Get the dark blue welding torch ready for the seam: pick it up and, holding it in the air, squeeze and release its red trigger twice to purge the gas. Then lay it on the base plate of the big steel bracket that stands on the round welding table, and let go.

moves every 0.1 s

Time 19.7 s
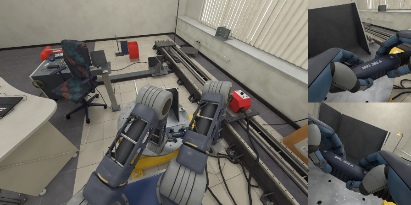C545 R544685360441578521485464592029t512517604i518560605m503558605r489557602e564583349 L530684358565574515515507401036t512483604i517435605m503435605r490438602e499573325

hold
hold
hold
Lt502485497i500508499m500508498r500502500
Lt500495500i500503500m500503500r500501500
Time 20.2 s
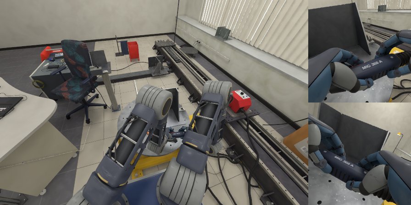C545 R544685360441578521485464592029t512517604i518560605m503558605r489557602e564583349 L530684358565574515515507401036t512483604i517435605m503435606r489439602e499573325

Lt500501500i500499500m500499500r500499500
Lt500503500i500497500m500497500r500496500
Lt500504500i500495500m500495500r500494500
Lt500513500i500488500m500488500r500486500
Lt500513500i500489500m500488499
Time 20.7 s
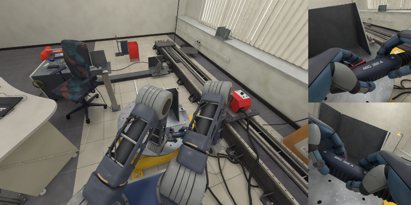C545 R544685360441578521485464592029t512517604i518560605m503558605r489556602e564583349 L530684358565574515515507401057t512493605i518424606m503424606r489428602e499572325

Lt500508500i500492499m500493499
Lt500492500i500505500m500506500r500507500
Lt500488500i500512500m500512500r500512500
Lt500489500i500513500m500512500r500512500
Lt500490500i500499500m500502500r500505500
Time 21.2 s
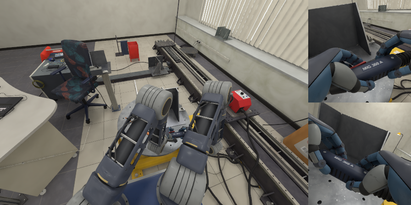C545 R544685360441578521485464592029t512517604i518559605m503558605r489556602e564583349 L530684358565574515515507401044t512487605i518430605m503431606r489436602e499572325

Lt501500500i500499500m500499500r500498500
Lt501494499i500505500m500502499
R500497499 Lt501487497i500513499m500507498
Lt501483496i500513499m500507499
Lt501481495i499513498m500508499r500504499
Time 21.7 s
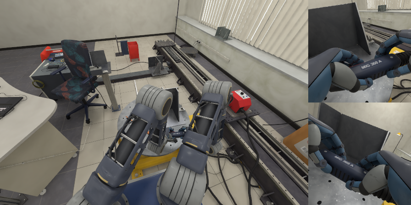C545 R544685360441578521485464592029t513517604i518560605m503558605r489556602e564583349 L530684358565574515515507401037t512482604i518433605m503432605r489434602e499573325

Lt502482496i499512498m500510499r500503499
Lr500503500
Lr500502500
Lt502481495r500502500
Lt502485497i500508499m500506499
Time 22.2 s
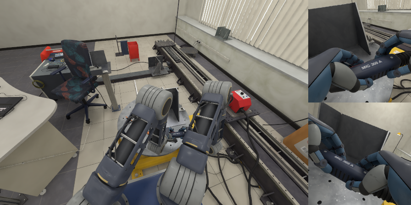C545 R544685360441578521485464592029t513517604i518560605m503558605r489556602e564584349 L530684358565574515515507401036t512482604i517434605m503434605r489437602e499573325

Lt500495499i500503500m500502500r501500500
Lt500501500i500499500m500499500r500498500
Lt500503500i500497500m500497500r500496500
Lt500504500i500495500m500495500r500494500
Lt500513500i500490500m500489500r500489500
